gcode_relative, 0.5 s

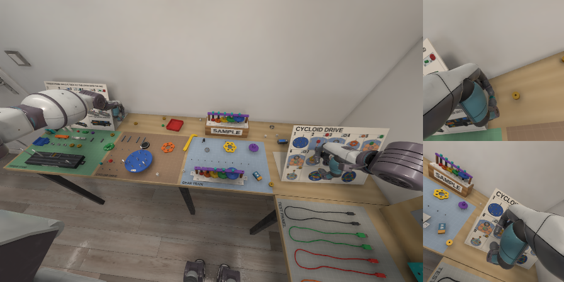R 465 -366 213, 0 0 -100, 100 1 0, 11, tips 24 36 133, 26 80 135, 9 54 93. L 766 719 76, 0 0 -100, -95 -31 0, 1, tips 24 -43 133, 27 -71 135, 8 -56 79. Base. Head 9 50. Camera 126 12 708, 64 10 -76, 15 -99 0

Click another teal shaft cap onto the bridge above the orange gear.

T1 G91 G1 X0.0 Y0.0 Z0.0 A0.0 B0.0 C0.0 S10.9
T2 G91 G1 X-26.4 Y-58.5 Z22.4 A0.2 B-0.1 C-1.2 S0.0
T2 M100 (thumb) 0.9 -1.0 0.0
